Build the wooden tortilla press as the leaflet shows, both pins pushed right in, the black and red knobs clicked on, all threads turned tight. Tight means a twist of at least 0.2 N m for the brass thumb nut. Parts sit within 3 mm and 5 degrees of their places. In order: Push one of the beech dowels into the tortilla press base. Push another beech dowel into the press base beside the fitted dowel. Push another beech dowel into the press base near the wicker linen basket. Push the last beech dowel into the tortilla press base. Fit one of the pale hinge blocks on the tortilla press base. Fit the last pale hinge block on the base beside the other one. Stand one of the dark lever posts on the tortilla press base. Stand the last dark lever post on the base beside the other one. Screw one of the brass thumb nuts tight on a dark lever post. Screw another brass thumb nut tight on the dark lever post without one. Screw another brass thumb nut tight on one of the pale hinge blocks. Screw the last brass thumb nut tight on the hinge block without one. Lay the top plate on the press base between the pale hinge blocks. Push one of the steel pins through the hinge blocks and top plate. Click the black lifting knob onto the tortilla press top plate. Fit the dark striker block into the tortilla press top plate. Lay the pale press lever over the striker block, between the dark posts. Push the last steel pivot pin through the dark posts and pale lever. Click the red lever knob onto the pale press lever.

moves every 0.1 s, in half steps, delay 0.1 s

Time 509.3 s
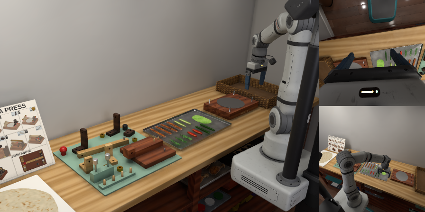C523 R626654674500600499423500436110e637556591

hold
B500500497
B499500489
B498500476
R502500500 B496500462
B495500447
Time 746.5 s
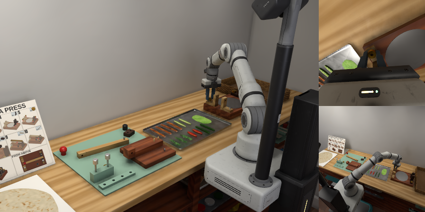C523 R585706755500600500593500537025e596610670

R500500500500410500500
R500500500500390500500
R500500500500388498500
R500500500500388498500
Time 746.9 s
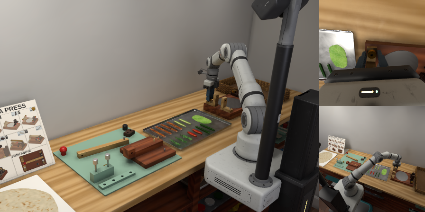C523 R585707755500600500551500586033e597610670

R500498500500388500500
R502498500500388500500
R502500500500386500500
R500500498500386498500
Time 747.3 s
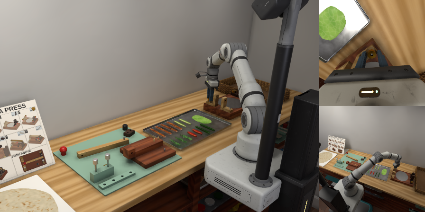C523 R585706755500600501470499595033e597609670

R500500498500388498500
R498500500500388498500
R500500500500388500500
R500500500498386500500
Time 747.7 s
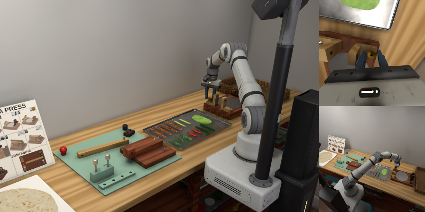C523 R585706755500600501409500541033e596609670

R502498500500386498500
R500500500500388498500
R500500498500388498500
R500500500500386498500
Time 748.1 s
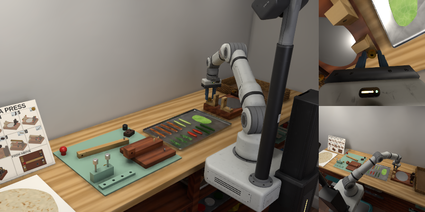C523 R585706755500600500409500459033e597610670

R500498500500386500500
R500500500500388500500
R500500500500388498500
R500500500500388498500
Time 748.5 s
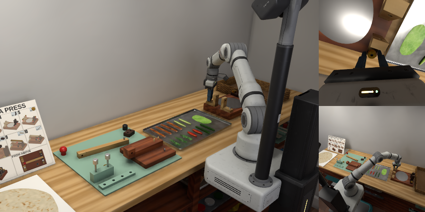C523 R585706755500600500471500404033e597610670

R500500500500388500500
R502500500500388500500
R500498500500386498500
R500498500500386498500
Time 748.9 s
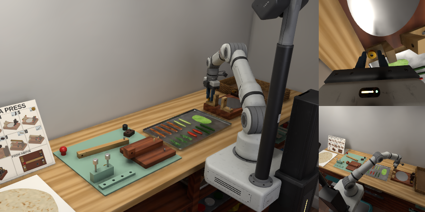C523 R585707755500600500552500415033e597610670

R500500500500396500467
R502500500500434500500
hold
hold
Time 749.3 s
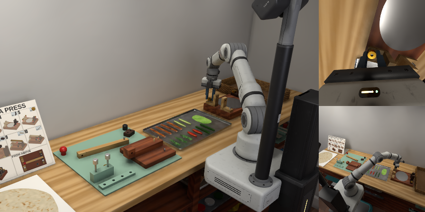C523 R585707755500600500592500460025e597610670

R500498498500508500500
R500498498500546500500
R500498498500590500500
R500500498500610502500
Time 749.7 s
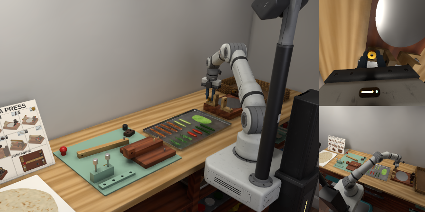C523 R585707755500600500580500440025e596610670

R500500498500612502500
R500500498500612502500
R500500498500614502500
R498500500502614502500
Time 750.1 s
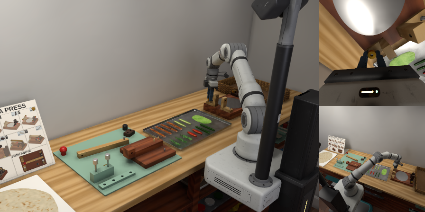C523 R585707755500600500508500400025e597610671

R498498500502612502500
R498498500500612502500
R500498500500612502500
R500498500502614502500
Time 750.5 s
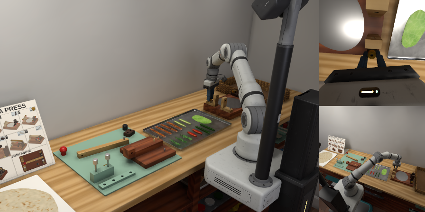C523 R585707755500600500431500428025e597610670

R500498500502614502500
R500498500500612502500
R500500500500612502500
R500500500500614502500
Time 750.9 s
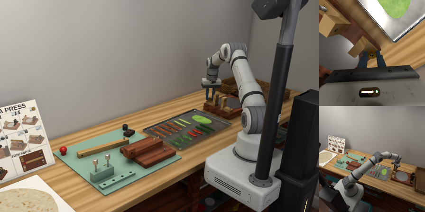C523 R585707755500600500400500503025e597609670

R500500500500614502500
R500500500500612502500
R500500500500612502500
R500498500502614502500
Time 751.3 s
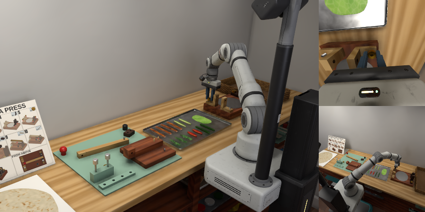C523 R585707755501600500436500577025e596610670

R502498500502614502500
R502498500502612502500
R502498500502612502500
R502500500502614502500
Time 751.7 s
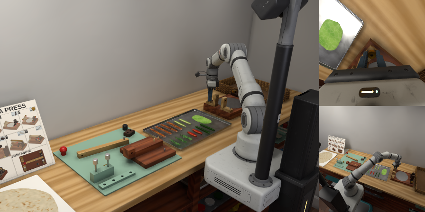C523 R585707755500600500516500599025e596610671

R502500500502614502500
R502500500502612500500
R502500498500604500500
R502498498500566500500
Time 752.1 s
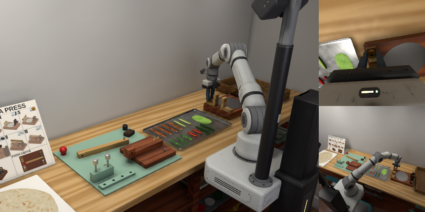C523 R585707755500600500584500554025e597610671

R500498498500524500500
hold
hold
R500498498500500500510
R500498498500500500508
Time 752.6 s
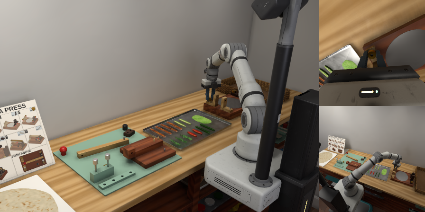C523 R585707755500600500593500537025e597610670

hold
hold
R500500500500474500500
R500500500500430500500
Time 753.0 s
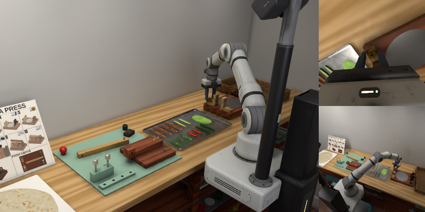C523 R585707755500600500592500539033e596610670

R500500500500398498500
R502500500500388498500
R500500500500386500500
R500500500500388500500
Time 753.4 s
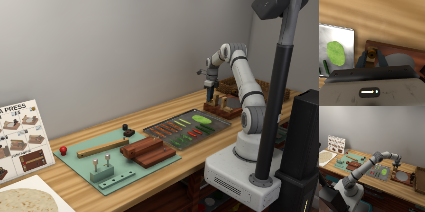C523 R585707755500600500542500591033e596610670

R500500500500388500500
R500500500500386498500
R500500500500386498500
R500498498500388500500
